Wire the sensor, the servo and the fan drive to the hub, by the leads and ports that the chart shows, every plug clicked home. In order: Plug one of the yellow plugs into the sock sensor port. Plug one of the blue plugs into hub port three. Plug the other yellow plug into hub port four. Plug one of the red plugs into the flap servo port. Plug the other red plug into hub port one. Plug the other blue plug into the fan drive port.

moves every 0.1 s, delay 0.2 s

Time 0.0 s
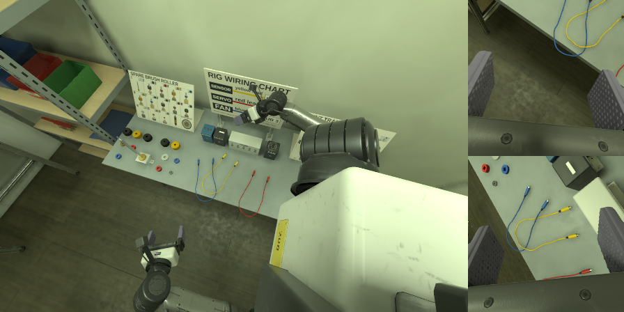C566 R511660370434574516562541567094e608631315 L443663249487562578598499518094e520660181

hold
B505500500
B518500500
B534500500
B547500500
B552500500
B549500500
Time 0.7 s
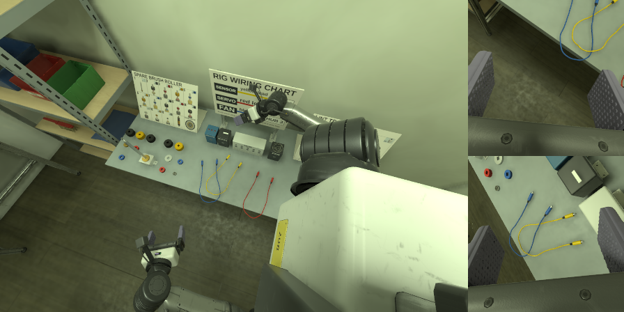C566 R503660375434574517563541566094e600631320 L434664255487562578599499517094e511660186

B539500500
B523500500
hold
hold
hold
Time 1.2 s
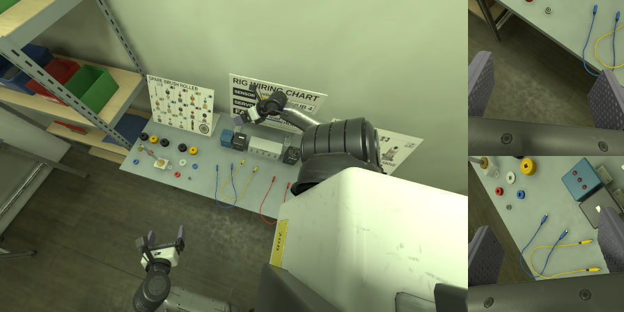C566 R509662371434574517563541566094e606633316 L440665251487562578599499517094e517661182

hold
hold
hold
hold
Re508486511
Re516471523
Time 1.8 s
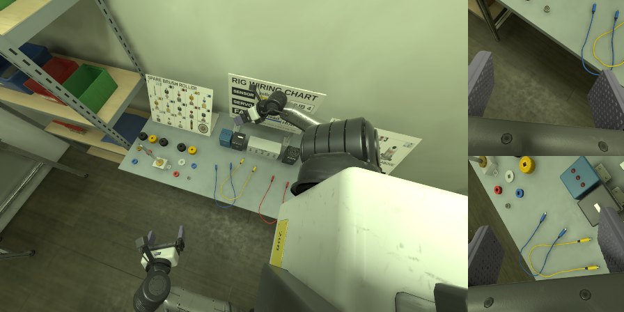C566 R509662371435574517563541567094e606633316 L441665251487562578599499517094e517661182

Re517463529
Re514462529
Re510461529
Re506462529
R500500500500500500460e503464527
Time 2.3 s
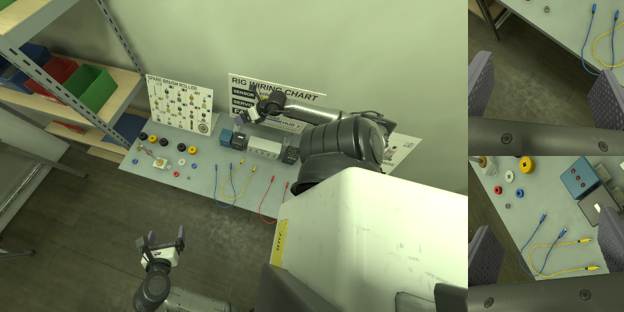C566 R509662371435574517563541566094e613615330 L441665251487562578599499517094e517661182

R499503495498500502460
R496506487494500506460
R492513473488502513500
R489517462482505519460
R490516464482507519460
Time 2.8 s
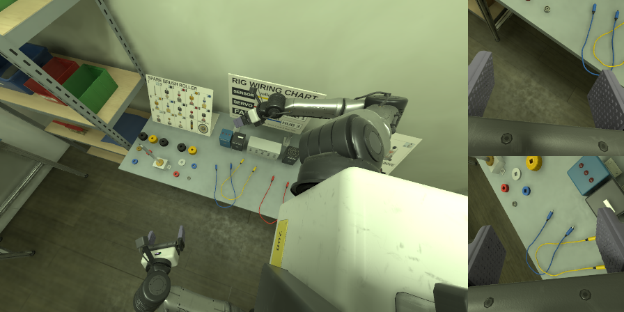C566 R507665366428569511559552562081e614608334 L441665251487562578599499517094e517661182

R493511476487508515463
R495507484490508513500
R496506484490507512500
R498510486489512513500e501513484
R500515489486519515500e500542443
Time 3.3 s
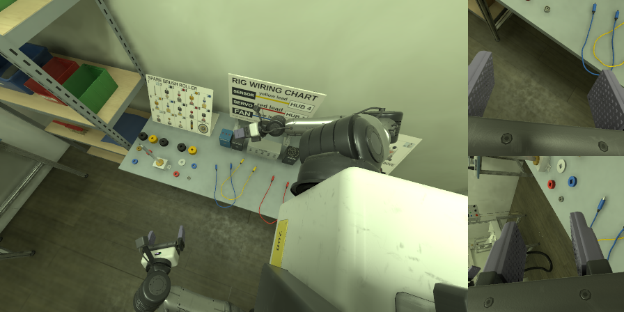C566 R504671352412548507547580538036e615613328 L441665251487562578599499517094e517661182

R502523489485526515500e495555417
R506529493487531512500e487548419
R511536500489534506500e485531442
R517544501491535499500e489516474
R523550499493534492500e491510493
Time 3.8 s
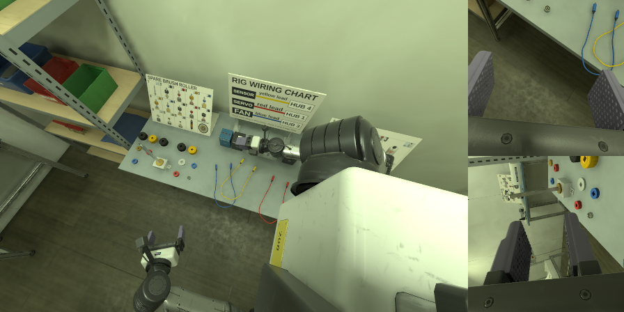C566 R506683349415533541535594497035e611634295 L441665251487562578599499517094e517661182

R527554496494532484500e488512498
R528554492495529478500e483515495
R528551488496524472500e479518492
R526545485496519468500
R524538484495515465500
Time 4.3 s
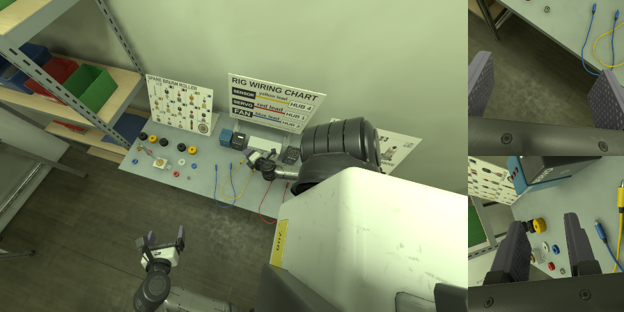C566 R519711346462557573551579466035e603642290 L441665251487562578599499517094e517661182

R520528486495512464500
R517520488496509463500
R514512491496506463500
R510504494495504464500
R507497498496503469500
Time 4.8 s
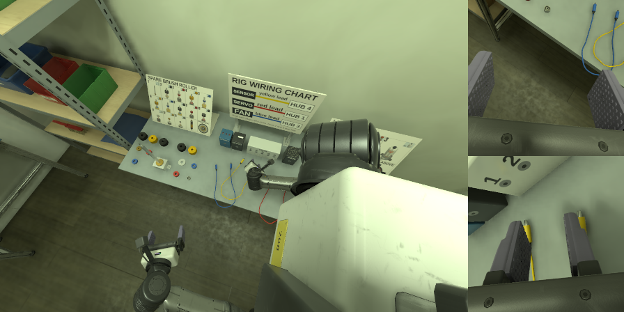C566 R530725338519568571579531448035e589651287 L441665251487562578599499517094e517661182

R503495501497502478500
R502496502499502487500
hold
hold
hold
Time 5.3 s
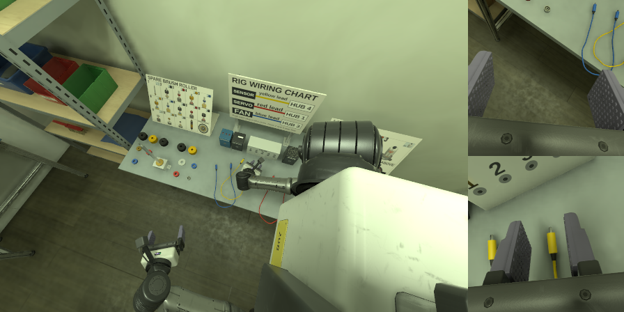C566 R532724337545560566583500444035e580655288 L441665251487562578599499517094e517661182

hold
R499506500500500500488
R498513500
R497520499
R497523499
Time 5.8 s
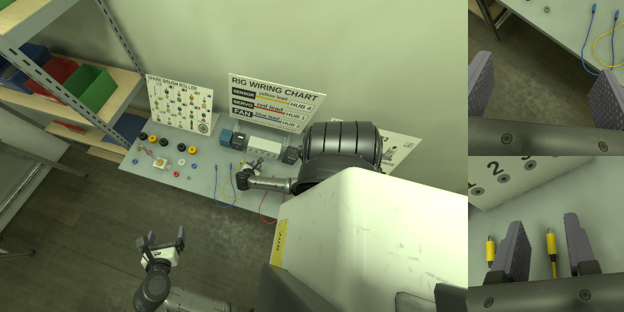C566 R532726337545560566583500444035e578656288 L441665251487562578599499517094e517661182

R498520499
R499515500
R500513500
R500511500
R500507500
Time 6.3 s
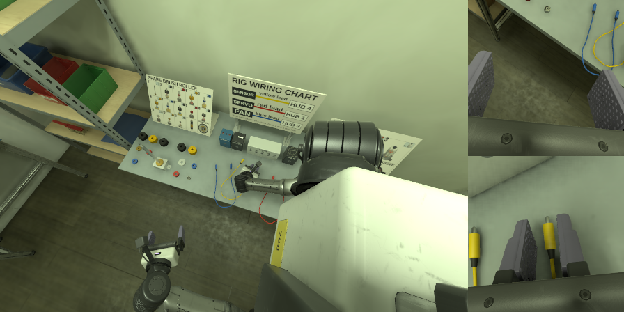C566 R531736337545560567583500444023e572658288 L441665251487562578599499517094e517661182

hold
hold
R499499499499500500476
hold
R500500500500500500500
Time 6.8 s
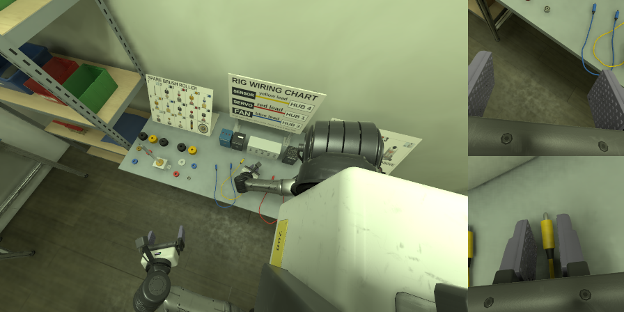C566 R531738337545560566583500444023e571658289 L441665251487562578599499517094e517661182

hold
hold
hold
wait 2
R499493501500499500500
R496485503500498500500
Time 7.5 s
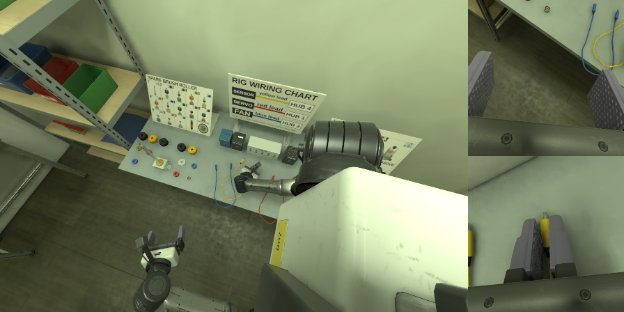C566 R531738337545560566583500444010e571658289 L441665251487562578599499517094e517661182

R492474505500497500500
R486466508500496500500
R475467513501494500500
R464475517501493499500
R456486520500492500500
